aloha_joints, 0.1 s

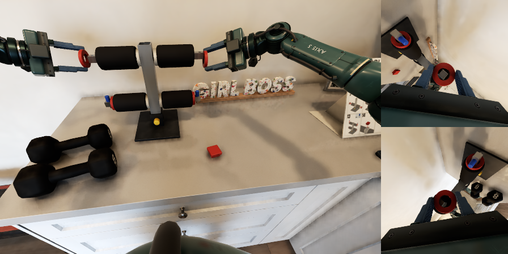R joints 94 41 -83 67 -44 47 73, 661 -137 277, 44 82 -37, -64 0 -77, 52. L joints 80 42 -47 50 -59 70 56, 674 274 289, 49 -82 -29, 50 -1 87, 52. Torso joints 420. Base. Head -7 40. Camera 114 -10 443, 76 -9 -64, -12 -99 0
[1.388, 0.734, -0.822, 0.878, -1.022, 1.218, 0.971, 0.47, 1.640, 0.723, -1.444, 1.178, -0.762, 0.822, 1.272, 0.47, 0.420, 0.000, 0.000, 0.000, -0.120, 0.699]

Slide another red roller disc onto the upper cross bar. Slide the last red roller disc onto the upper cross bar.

[1.383, 0.733, -0.825, 0.897, -1.025, 1.204, 0.984, 0.39, 1.637, 0.726, -1.444, 1.189, -0.762, 0.809, 1.277, 0.39, 0.420, 0.000, 0.000, 0.000, -0.121, 0.699]
